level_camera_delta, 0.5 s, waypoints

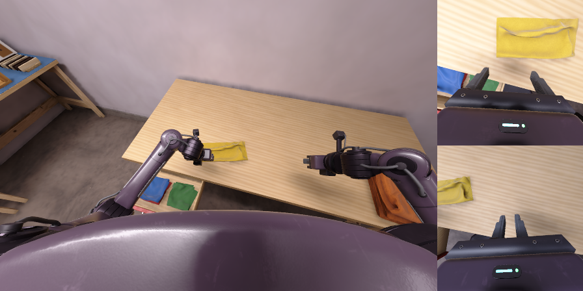R 371 541 259, 0 89 46, 100 0 0, 20. L -83 649 326, 5 95 30, 100 -4 -6, 92. Base. Head 0 58. Camera 1575, 0 85 53, 100 0 0

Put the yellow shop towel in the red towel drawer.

R500500501 L599509565489492504500 B500500500
